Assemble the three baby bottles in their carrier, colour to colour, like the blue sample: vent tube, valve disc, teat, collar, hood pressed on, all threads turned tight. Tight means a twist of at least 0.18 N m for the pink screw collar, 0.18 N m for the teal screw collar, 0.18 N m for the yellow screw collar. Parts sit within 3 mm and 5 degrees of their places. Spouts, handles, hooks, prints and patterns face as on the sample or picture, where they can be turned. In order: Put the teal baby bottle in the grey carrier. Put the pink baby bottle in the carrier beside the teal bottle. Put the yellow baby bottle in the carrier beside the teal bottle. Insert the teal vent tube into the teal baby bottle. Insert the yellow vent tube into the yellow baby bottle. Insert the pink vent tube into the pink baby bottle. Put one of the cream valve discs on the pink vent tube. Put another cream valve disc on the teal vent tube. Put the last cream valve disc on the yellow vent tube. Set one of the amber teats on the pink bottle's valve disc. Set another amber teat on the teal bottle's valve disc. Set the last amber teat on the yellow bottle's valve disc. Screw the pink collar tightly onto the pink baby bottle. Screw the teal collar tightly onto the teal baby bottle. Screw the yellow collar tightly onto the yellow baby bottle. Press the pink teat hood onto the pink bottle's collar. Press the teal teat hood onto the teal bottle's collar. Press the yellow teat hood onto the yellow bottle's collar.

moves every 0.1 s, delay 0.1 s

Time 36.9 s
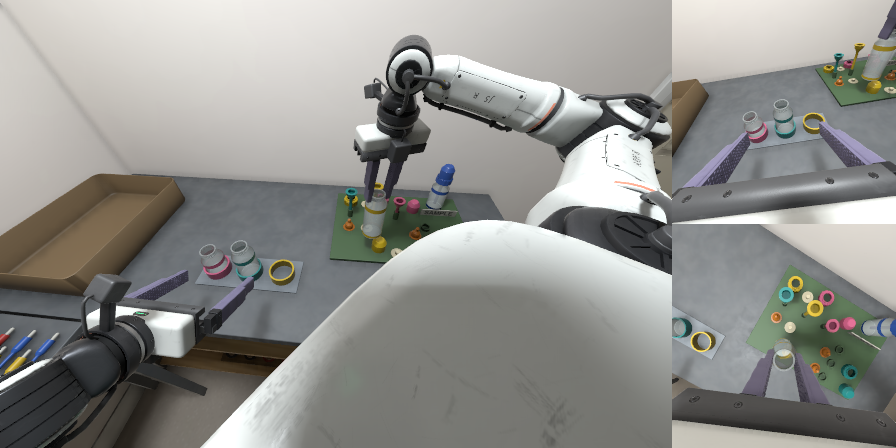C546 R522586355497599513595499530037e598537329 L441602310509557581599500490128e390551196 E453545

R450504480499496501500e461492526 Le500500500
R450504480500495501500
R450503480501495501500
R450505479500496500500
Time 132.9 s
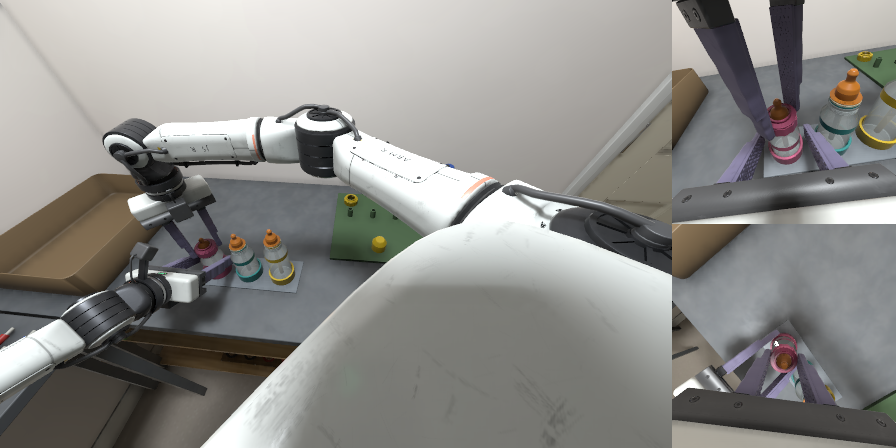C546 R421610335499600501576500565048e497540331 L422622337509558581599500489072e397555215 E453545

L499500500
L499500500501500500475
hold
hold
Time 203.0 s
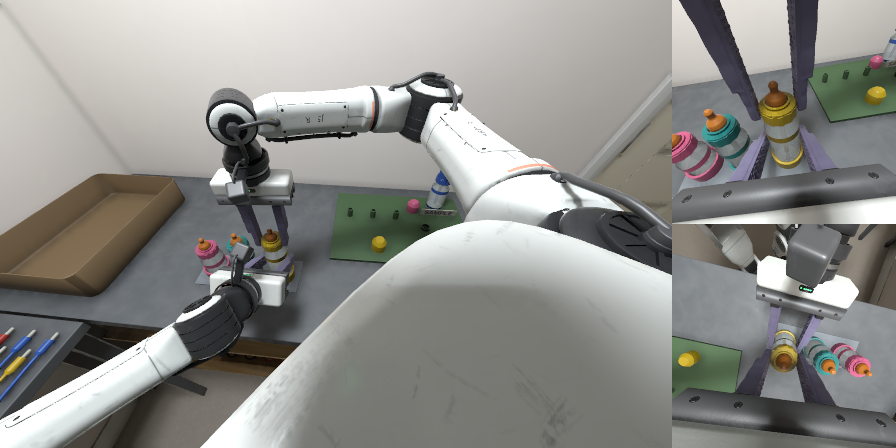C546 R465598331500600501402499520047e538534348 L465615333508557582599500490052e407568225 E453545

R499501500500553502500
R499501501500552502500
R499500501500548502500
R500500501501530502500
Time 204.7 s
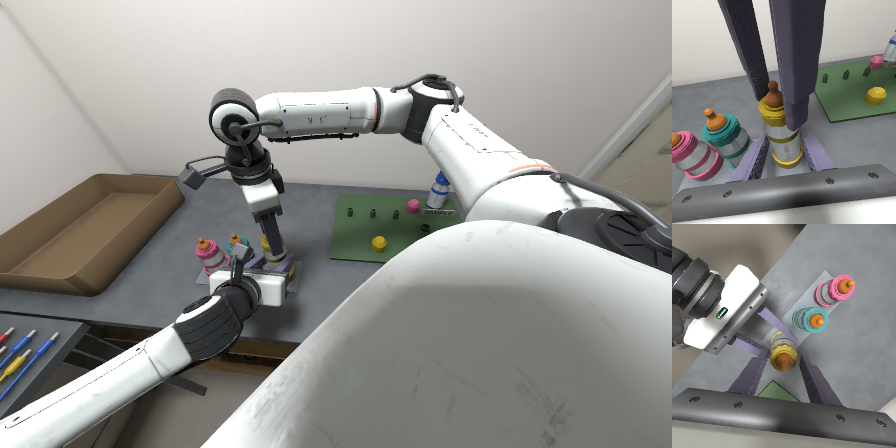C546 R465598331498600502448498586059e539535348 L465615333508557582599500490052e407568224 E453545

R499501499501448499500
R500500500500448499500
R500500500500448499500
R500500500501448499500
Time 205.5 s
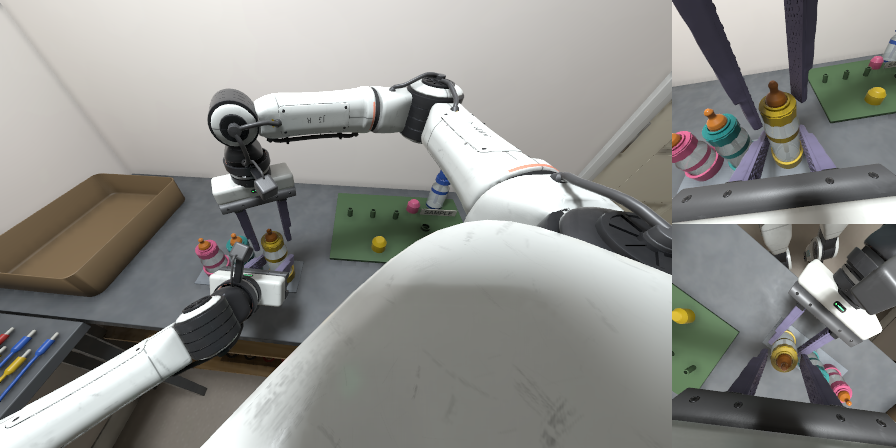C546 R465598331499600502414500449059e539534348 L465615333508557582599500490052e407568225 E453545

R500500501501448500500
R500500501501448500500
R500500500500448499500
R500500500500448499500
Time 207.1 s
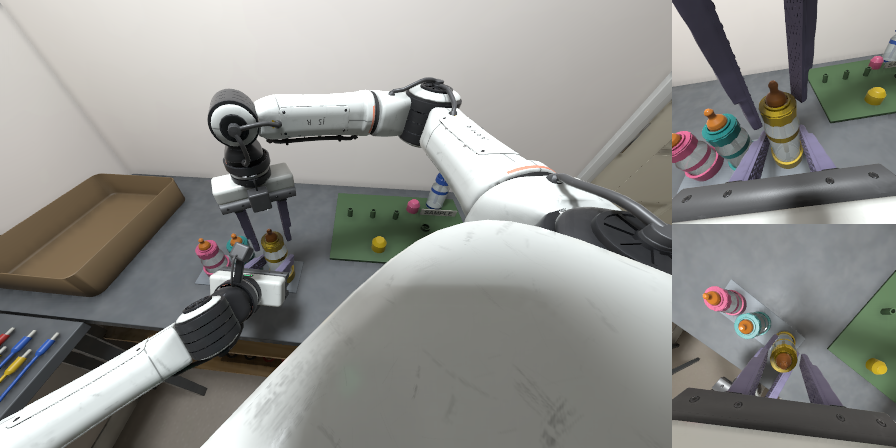C546 R465598331499600501581500559059e538536348 L465616333509557582599500490052e407568224 E453545

R500500500501448500500e501499500
R500500500500448499500
R499500500500448499500
R500501500501451499500
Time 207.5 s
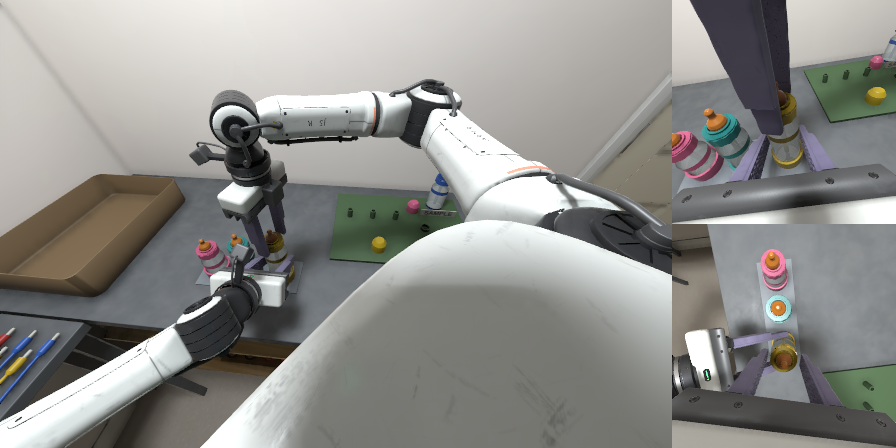C546 R465599331499600501515499599059e539537348 L465616333509557582599500490052e407568224 E453545

R500500501501469499500
R500500500
R500500500500499500500
hold
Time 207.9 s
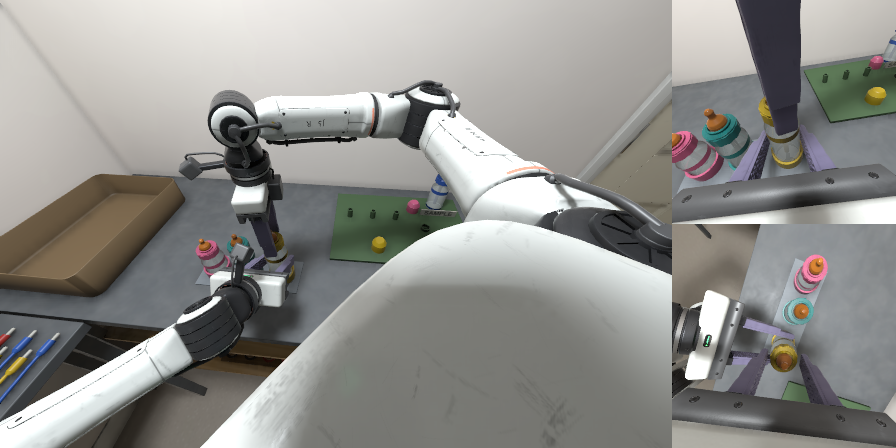C546 R465599331499600502488498599059e538537348 L465616333509557582599500490052e407568224 E453545

R500500500500500500485
hold
hold
hold
R500500500500504500500
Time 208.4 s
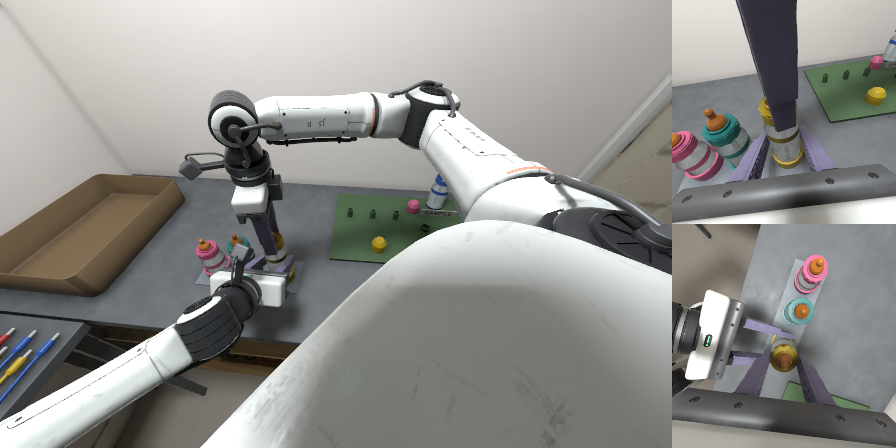C546 R465599331499600502488498599048e538537348 L465616333509557582599500490052e407568224 E453545

R500500500500520501500
R500500500500538501500e501497500
R500501501499547501500
R500501501499548501500
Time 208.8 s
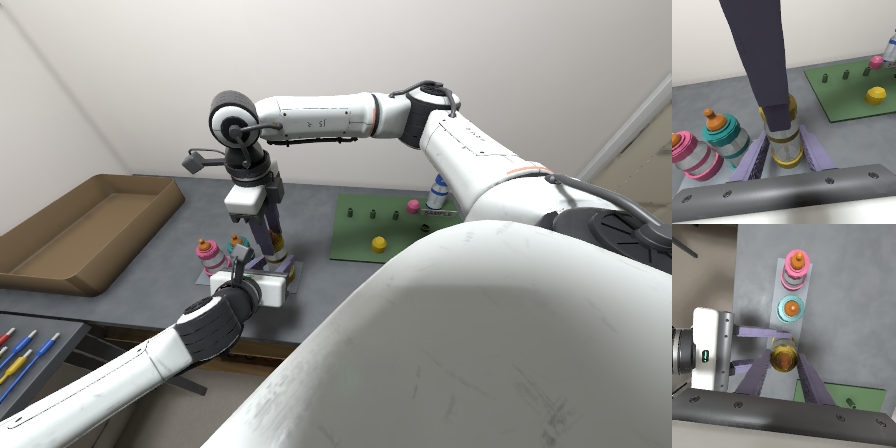C546 R465599331499600502517498598048e538537348 L465616333509557582599500490052e407568224 E453545

R500501500499548501500
R500501500499548501500
R499501500499548501500e500497500 Le499501500
R499500500499549501500
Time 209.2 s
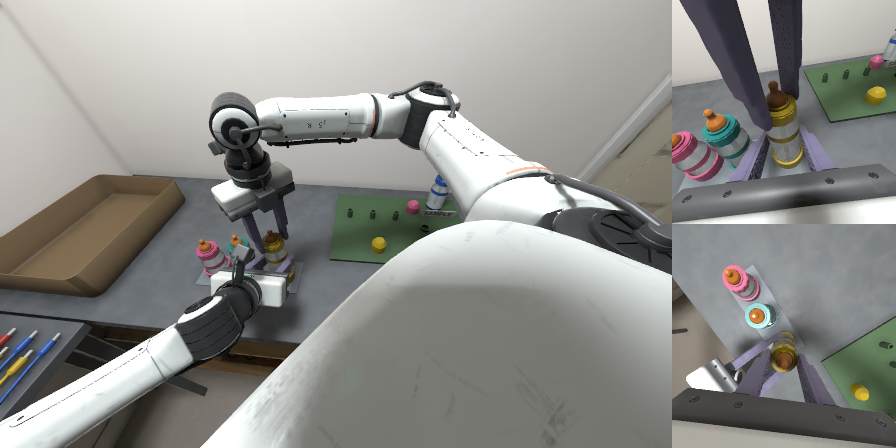C546 R465599331499600502584500555048e538537348 L465616333508557582599500490052e407568225 E453545

R499500500499549501500
R500500500499547502500
R499500500500542502500
R499500500500538502500
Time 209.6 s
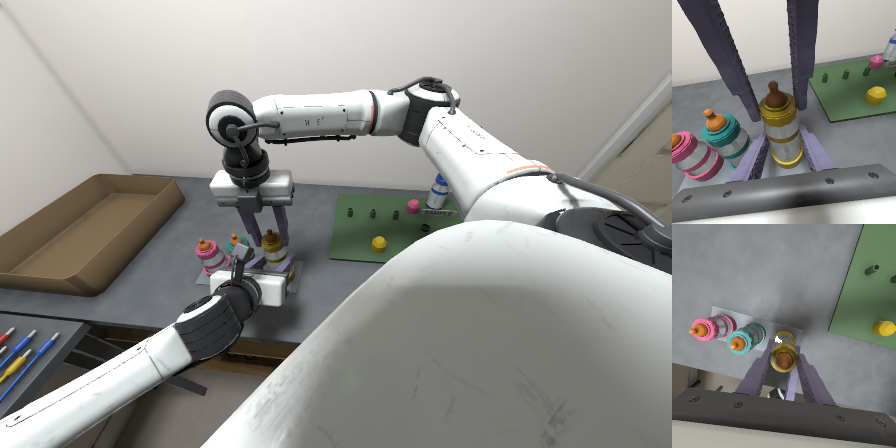C546 R465598331500600502600500495048e538536348 L465616333508557582599500490052e407568225 E453545

R499500501500536502500
R500500501500533501500
R500500501500521501500
hold
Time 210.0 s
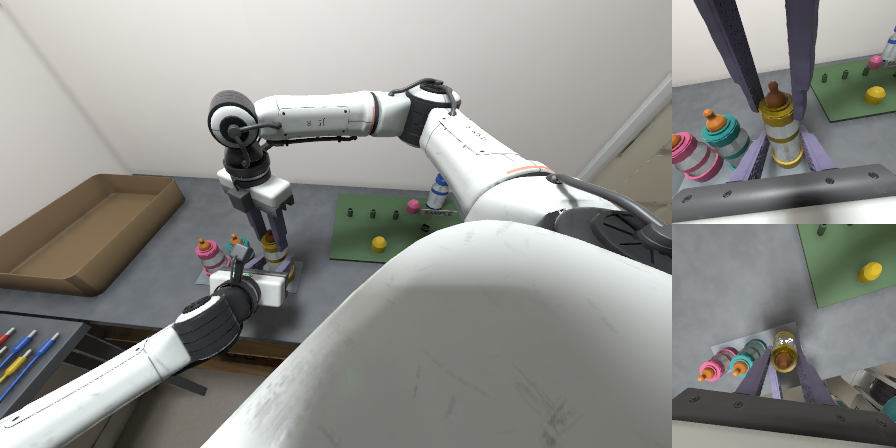C546 R465599331499600502584502445048e538536348 L465616333509557582599500489052e407568224 E453545

hold
hold
hold
R499500500500501500514 L500500500499498500519
hold
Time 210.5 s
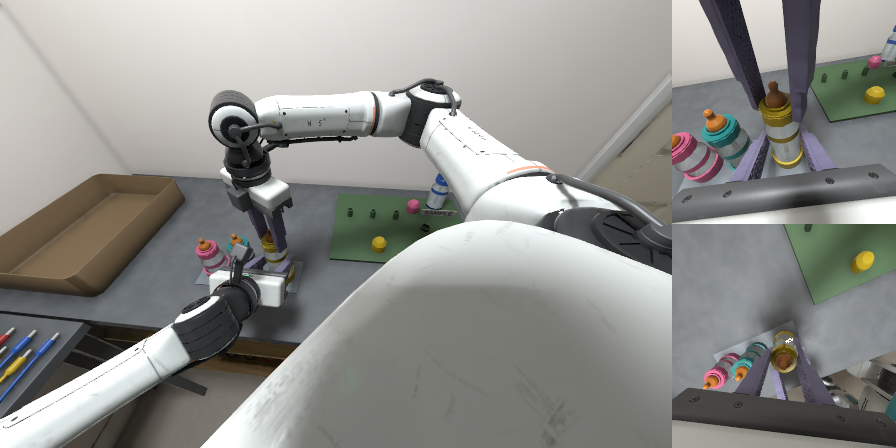C546 R465599331499600502580502440048e539537348 L465616333509557582599500489052e407568224 E453545

hold
hold
L500500501
hold
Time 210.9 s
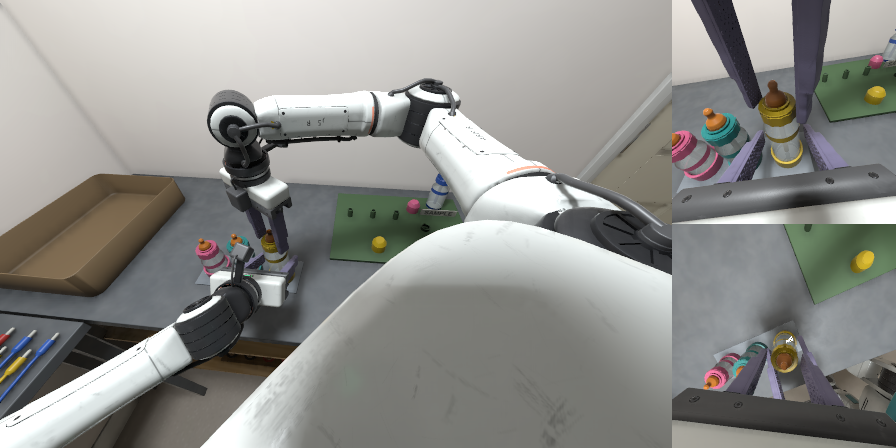C546 R465598331499600502580502440062e538536348 L465616333509557582599500490071e407568225 E453545

hold
hold
R501491500 L499494493
R501482500 L497489484
R500475500e499485499 L495482474
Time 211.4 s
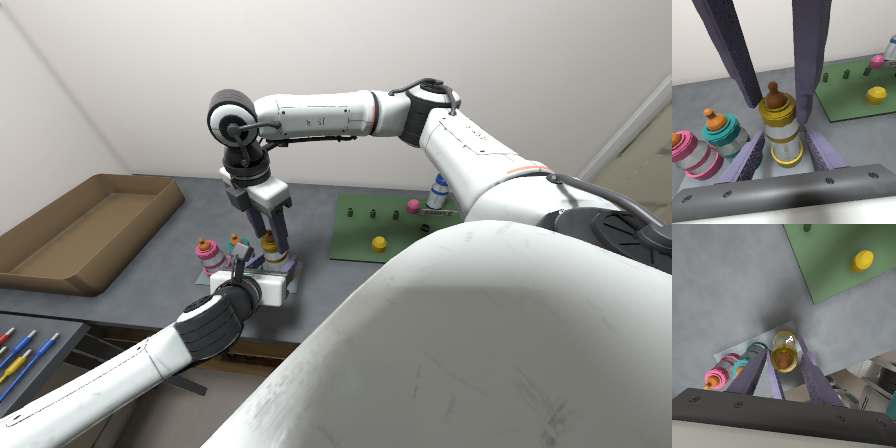C546 R465597331499600502580502440062e538536348 L465615332508557581600500490071e407567224 E453545

R501474500500501500500e500486499 L490478468
R508481505500503500500 L479480469
R518492511500505500500 L467484474
R529502518500508500500 L460487478500501500500
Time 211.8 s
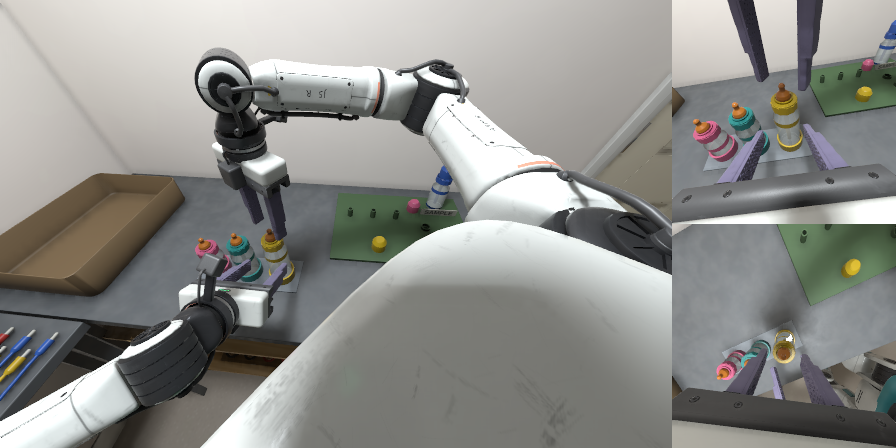C546 R466587332499600502578502438062e540531348 L460606319508557582600500490071e399562215 E453545

R538508524499511500500 L459489481
R542511527499513499500 L467492485
R543513527500513499500 L479495490
R543514527500513499500 L489498496
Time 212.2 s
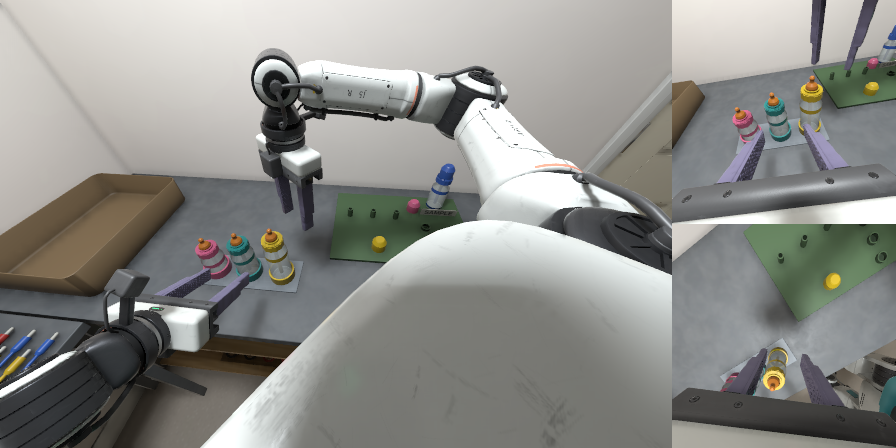C546 R481589341499600501568502427062e556533348 L444601311509557582599500489071e391554198 E453545

R544513527500512500500
R544513527500512500500
R543513527500513500500
R543513527500513499500
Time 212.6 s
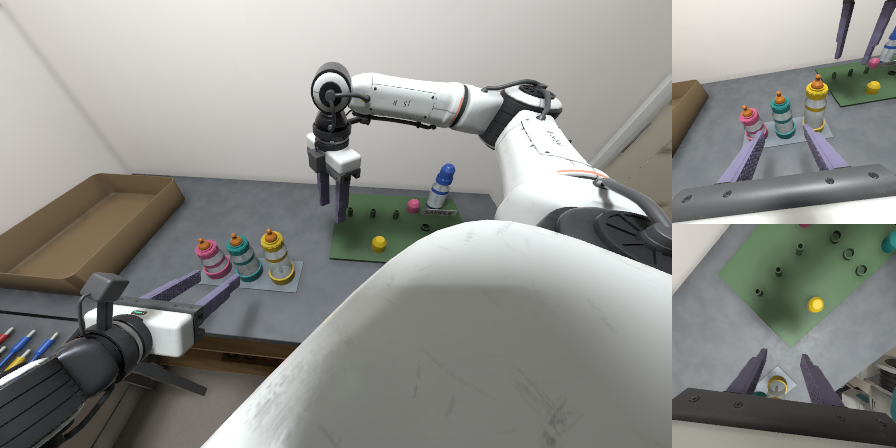C546 R503596355499600501550502414062e579537341 L441601310509557582599500489071e390552195 E453545

R543513527500513499500
R543513527500513500500
R543513527500513500500
R543513527500512499500
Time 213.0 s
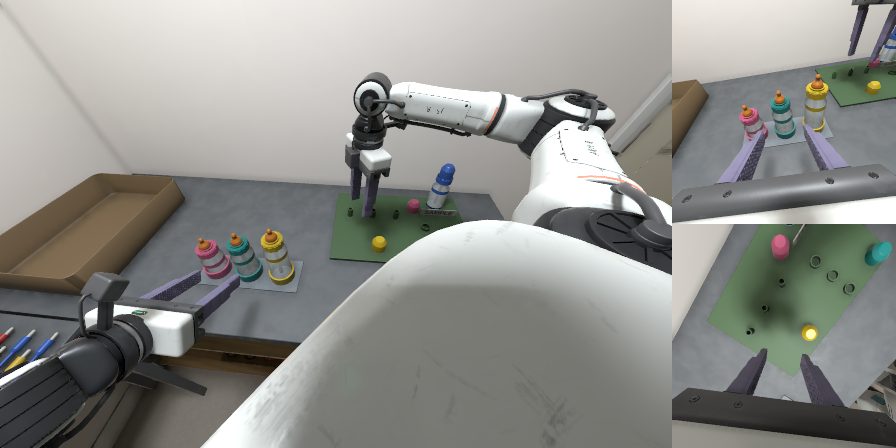C546 R519601365499600501535501406062e589538336 L441601310509557582599500489071e390553196 E453545

R543513527500512499500
R543513527500513500500
R543513527500513500500
R543513527501513500500
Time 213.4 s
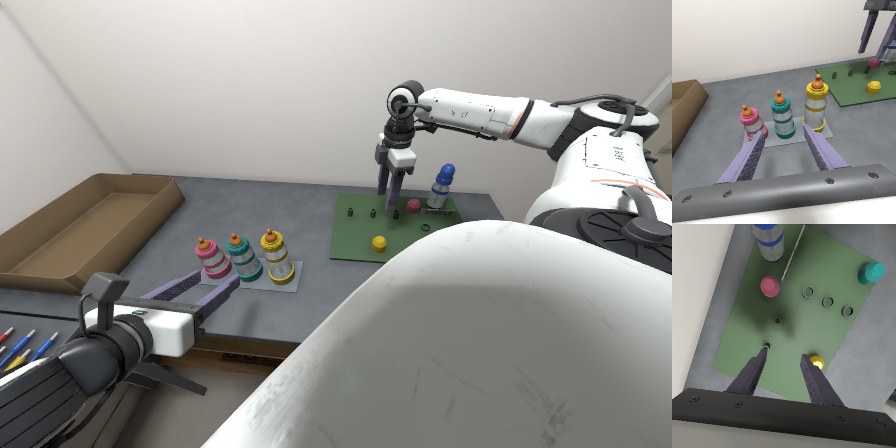C546 R538606378500600500516500401062e597538330 L441601310509557582599500489071e390553196 E453545

R543513527501513500500
R541513526500512500500
R538514524500511499500
R528513519501509499500
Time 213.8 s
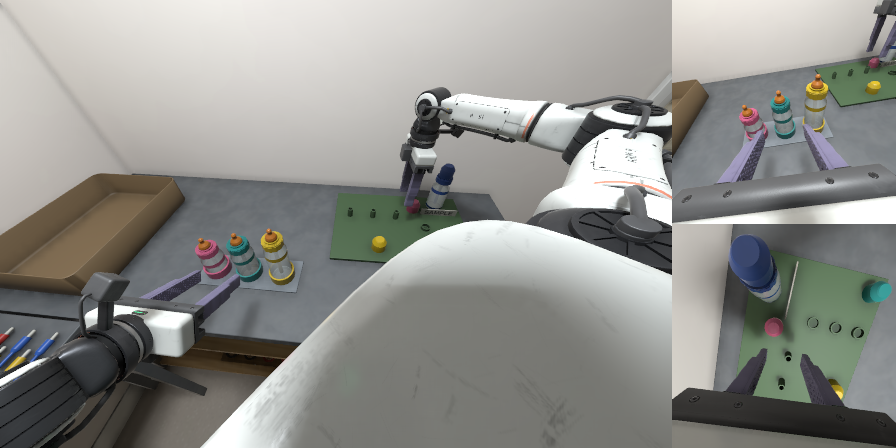C546 R557612389499600500497500400062e599537328 L441601310509557582599500489071e390553196 E453545

R519511512501506500500
R509506506
hold
hold
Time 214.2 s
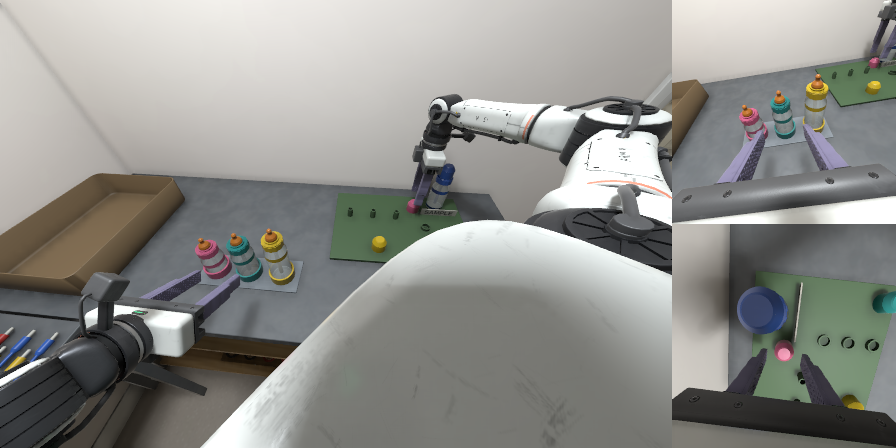C546 R566617395499600500487500401062e599537328 L441601310509557582599500489071e390553196 E453545

hold
hold
R500506499
R500512499500500499500
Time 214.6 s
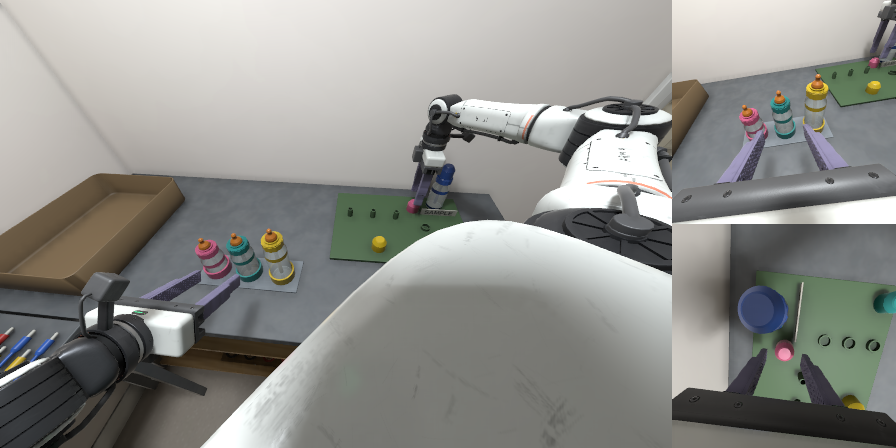C546 R566617395499600501487501401062e599537328 L441601310509557582599500489071e390553196 E453545

R500519500
R500523500
R500520499
R501513500
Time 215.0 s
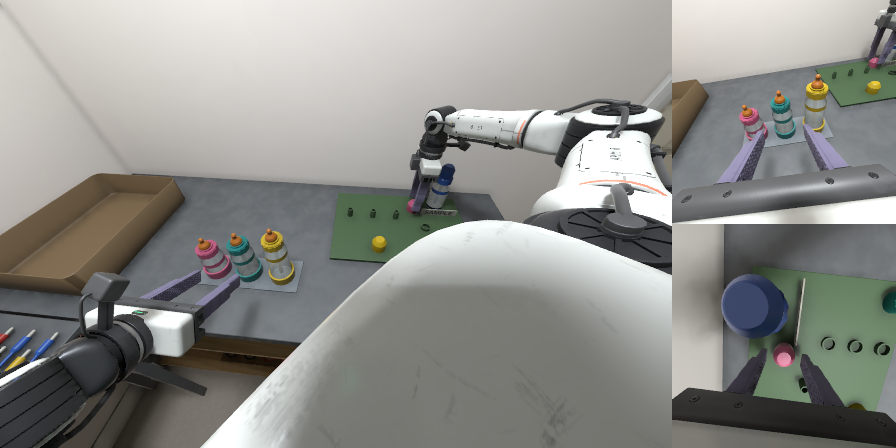C546 R566626395500600500488500401062e597538330 L441601310509557581599500489071e390553196 E453545

R501506500
hold
hold
hold
R500500500500500500468
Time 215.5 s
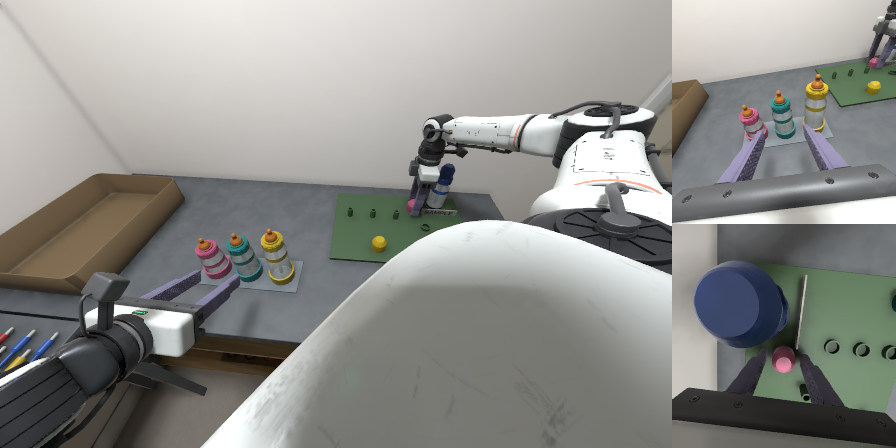C546 R566628395500600500488500401062e597539330 L441601310509557582599500489071e390553196 E453545

hold
hold
hold
hold
hold
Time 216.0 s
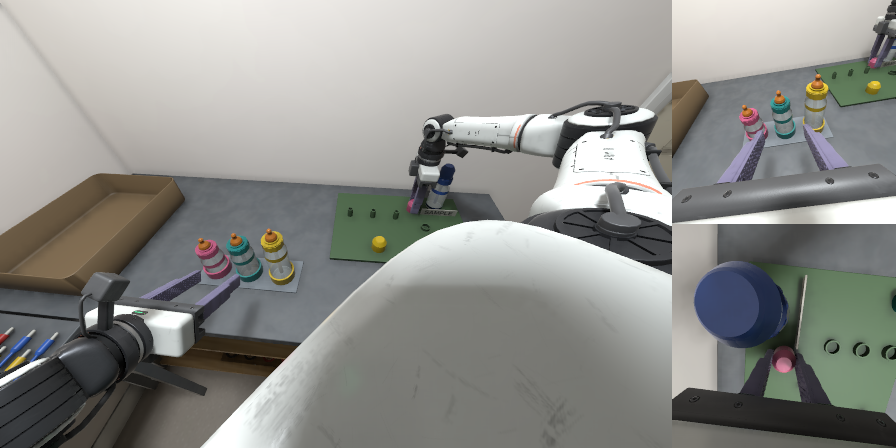C546 R566628395500600500487500401039e597539330 L441601310509557582599500489071e390553196 E453545

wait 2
R498491500 L500500499500500500540
R495481499500499500500 L500500500500500500540
R486472494500495500500 L500500500500500500540
R474468489500491500500 L500500500500500500540
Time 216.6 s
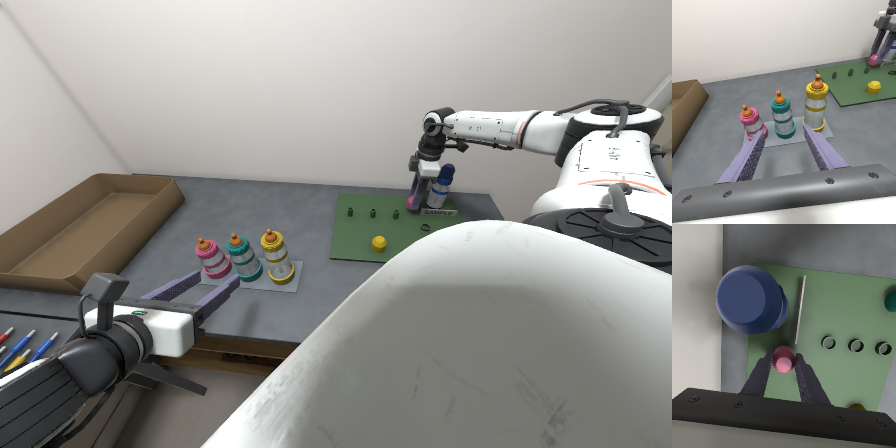C546 R564622395500600501489501401039e597538329 L441601310509557582599500490075e390553195 E453545

R463472485500487500500 L500500500500500500540
R456480482499485500500 L500500500500500500520
R453486481499484500500
R452489480499483500500
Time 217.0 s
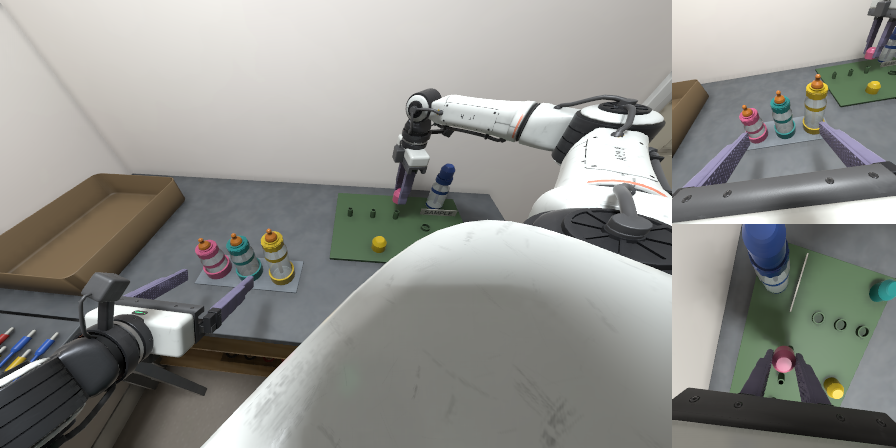C546 R548612388500600501509501400039e597538330 L441601310509557582599500489128e390553196 E453545

R451490480500483500500
R451491480500483500500
R452491480499483500500
R451491480499483501500
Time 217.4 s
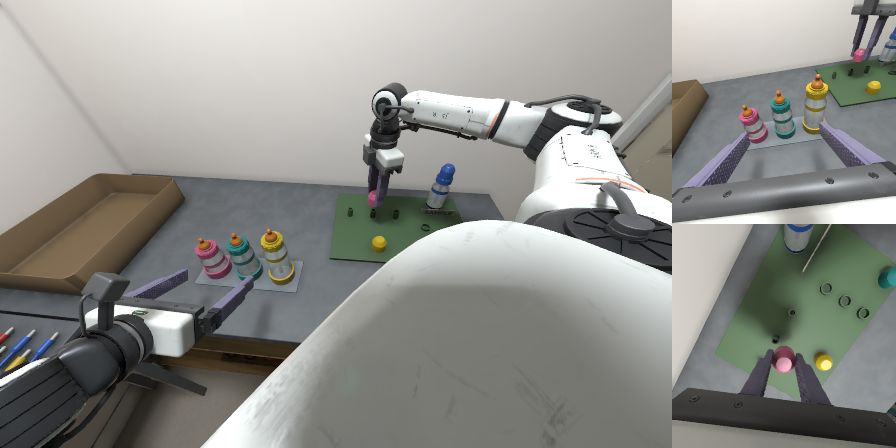C546 R526607379501600501535501406039e590539335 L441601310509557582599500489128e390553196 E453545

R451490481500484501500e472499516 Le500500500
R452490480500484500500
R452490480500483500500
R451491480500483500500
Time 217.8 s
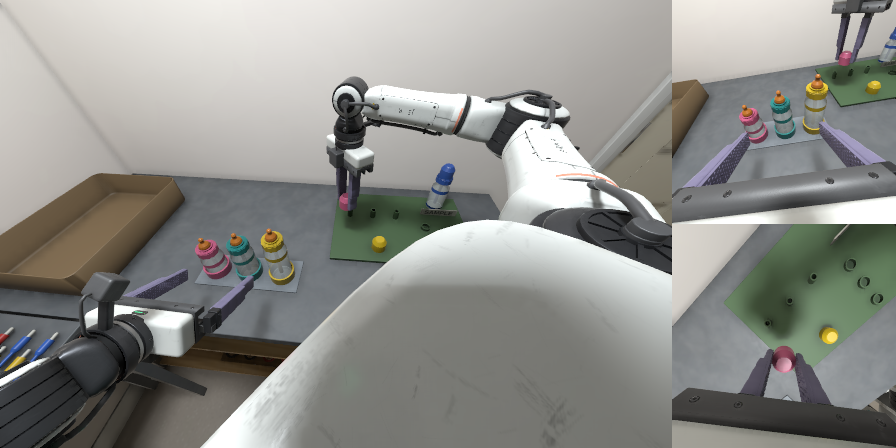C546 R505603370500600501557500418039e577539342 L441601310509557582599500490128e390553196 E453545

R451490481500483501500
R452490481499483501500
R452490480500484500500
R451490480500484500500
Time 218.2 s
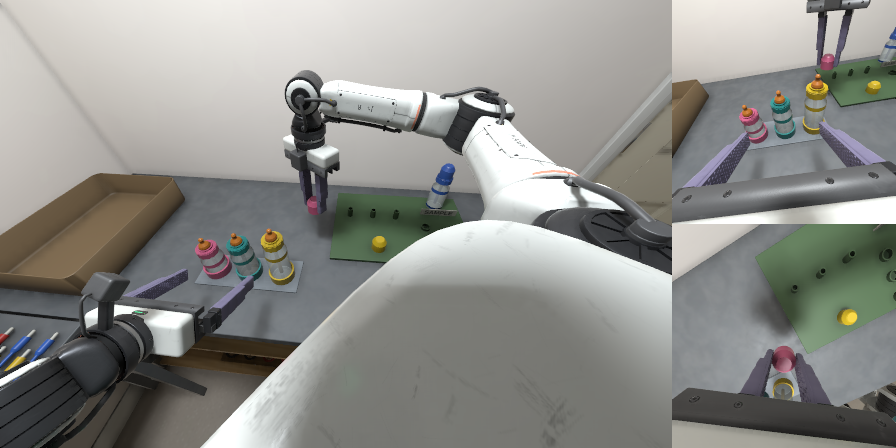C546 R481598360500600500578500437039e555540348 L441601310509557581599500490128e390553196 E453545

R451490481500483501500
R452491481500483501500
R452491480501483501500e453492497
R451490480500483500500
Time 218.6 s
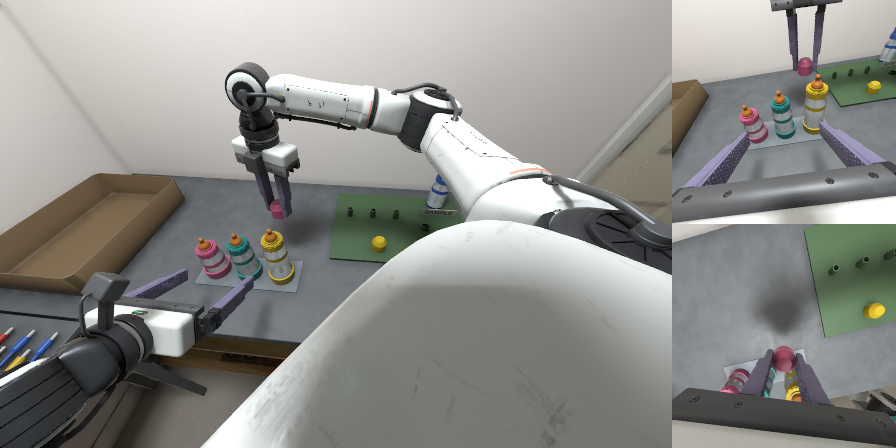C546 R463594352500600500590500456039e540539348 L441601310509557581599500490128e390553196 E453545

R451490480500484500500
R452491481500484501500
R452492481501483501500
R452494480501483501500
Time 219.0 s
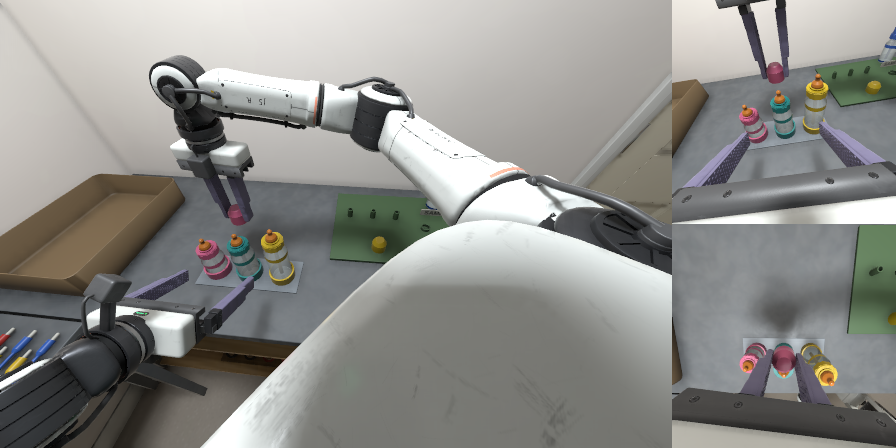C546 R439590342500600500599500484039e513535341 L441601310509557581599500490128e390553196 E453545

R454502481500484501500
R460511484500486501500
R474517490501491501500 L500500500
R488518496501496501500
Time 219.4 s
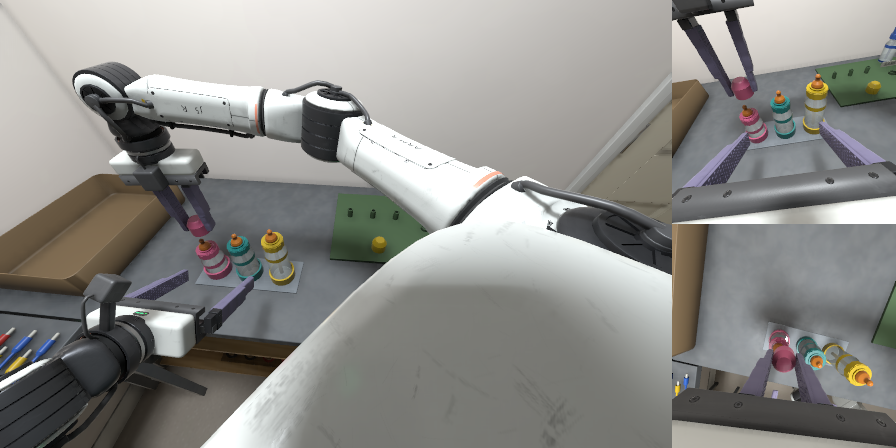C546 R423594335500600501600500504039e497535331 L441601310509557582599500490128e390553196 E453545

R496512499
hold
hold
hold
hold
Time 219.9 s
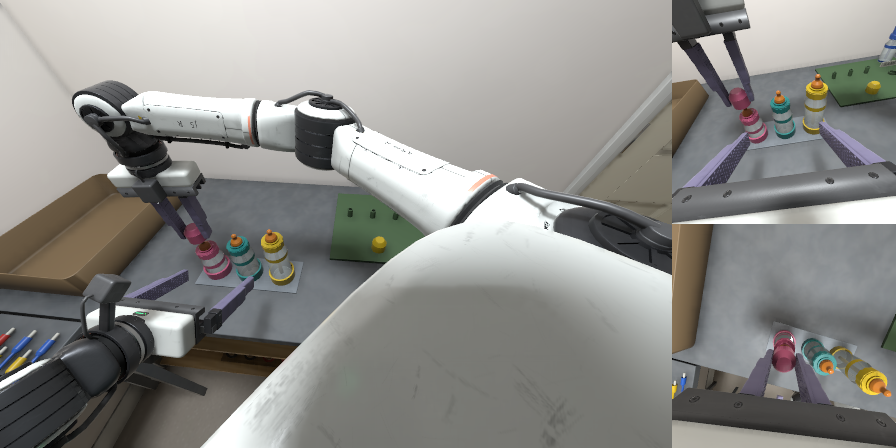C546 R421597334499600501600501505039e497537331 L441601310509557582599500489128e390553195 E453545

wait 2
R500506500499500500500
R501513500499500499500
R501517501
R500516500
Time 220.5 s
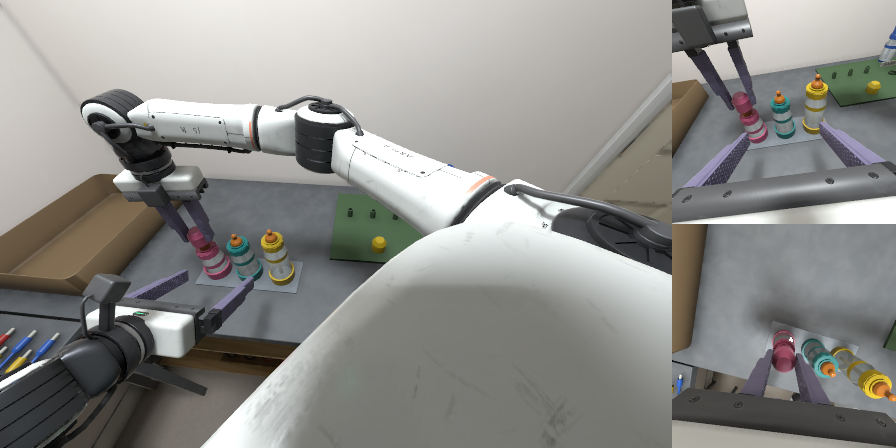C546 R422600334500600500600500505039e497538331 L441601309509557582599500489128e390553195 E453545

R500513500
R500510500
hold
hold
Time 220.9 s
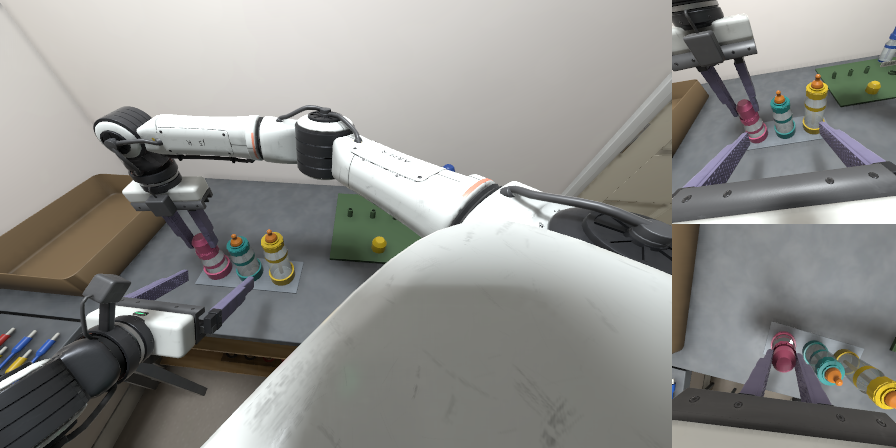C546 R422605335500600500600500505039e497541331 L441601310509557582599500489128e390553195 E453545

hold
R500504500499500500500
R500507500
R500510500
R500513500
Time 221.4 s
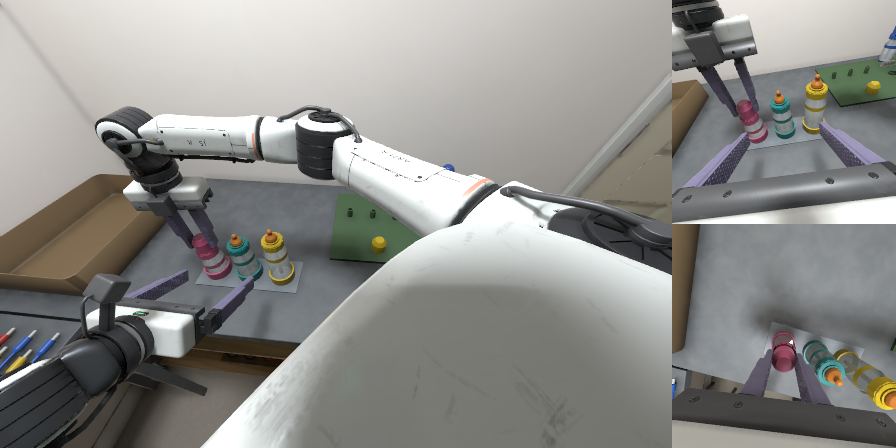C546 R421606335500600500600500505039e496541331 L441601310509557582599500489128e390553196 E453545

R500516500
R500518500
R500518500
hold
